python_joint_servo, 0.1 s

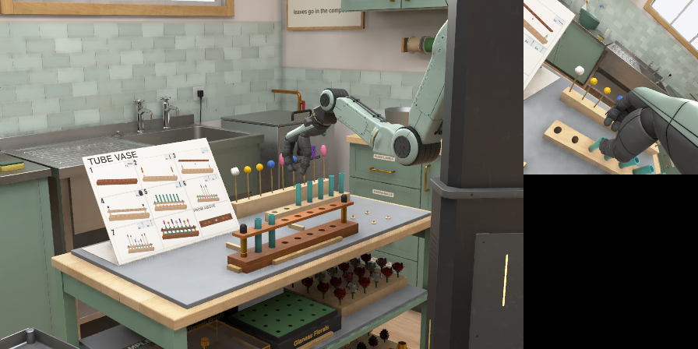R joints -32 19 92 6 -71 -8, 594 372 171, 4 4 -100, 76 64 6, 26, tips 20 34 149, 30 79 150, 9 79 150, -13 48 80. Torso joints 812. Base. Camera -1382 484 592, 98 0 -22, 0 -100 -1
arm.servo_j([-0.566, 0.332, 1.610, 0.097, -1.240, -0.132])
arm.gripper.move(0.026)
arm.move_thumb(0.020, 0.034, 0.149)
arm.move_index(0.030, 0.079, 0.150)
arm.move_middle(0.009, 0.079, 0.150)
arm.move_ring(-0.013, 0.048, 0.080)
torso.move(0.812)
base.move(0.000, 0.000, 0.000)

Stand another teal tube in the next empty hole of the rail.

arm.servo_j([-0.548, 0.339, 1.516, 0.105, -1.148, -0.155])
arm.gripper.move(0.027)
arm.move_thumb(0.020, 0.033, 0.149)
